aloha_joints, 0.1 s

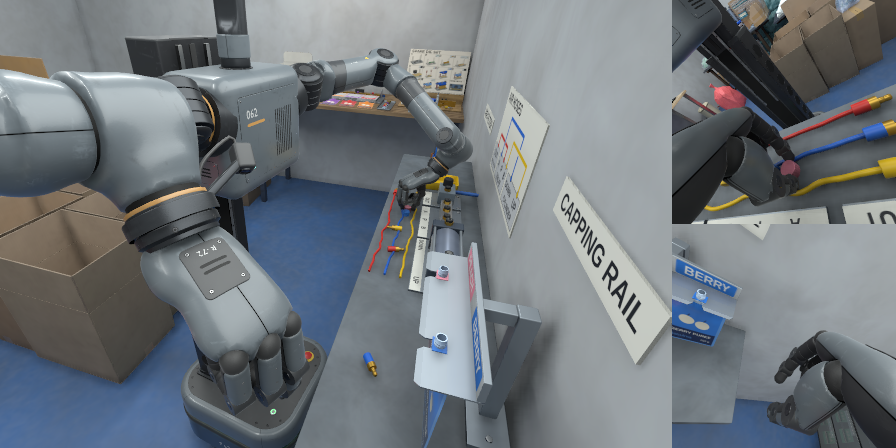R joints 123 136 -114 111 -95 67 -164, 434 -494 1091, -1 -1 -100, 95 -31 -1, 13, tips 17 26 123, 25 67 125, 6 44 75, -13 40 67. L joints 72 84 -90 110 126 -84 -122, 400 313 868, -1 0 -100, 89 46 -1, 6, tips 16 -30 124, 25 -62 125, 6 -44 74, -13 -40 66. Torso joints 640. Base. Camera 564 -643 1358, -33 79 -51, 91 41 3
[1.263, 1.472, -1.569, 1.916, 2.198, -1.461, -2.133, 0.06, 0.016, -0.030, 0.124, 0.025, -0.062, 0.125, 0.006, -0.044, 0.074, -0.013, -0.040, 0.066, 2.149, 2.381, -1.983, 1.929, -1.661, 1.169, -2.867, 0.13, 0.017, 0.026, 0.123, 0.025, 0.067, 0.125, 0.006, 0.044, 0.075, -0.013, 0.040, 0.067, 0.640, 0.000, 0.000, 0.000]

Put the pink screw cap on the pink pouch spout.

[1.266, 1.477, -1.569, 1.926, 2.191, -1.457, -2.125, 0.00, 0.018, -0.042, 0.120, 0.024, -0.051, 0.121, 0.006, -0.044, 0.072, -0.013, -0.040, 0.064, 2.149, 2.382, -1.983, 1.929, -1.661, 1.169, -2.867, 0.14, 0.017, 0.026, 0.123, 0.026, 0.067, 0.125, 0.006, 0.044, 0.074, -0.013, 0.040, 0.066, 0.640, 0.000, 0.000, 0.000]
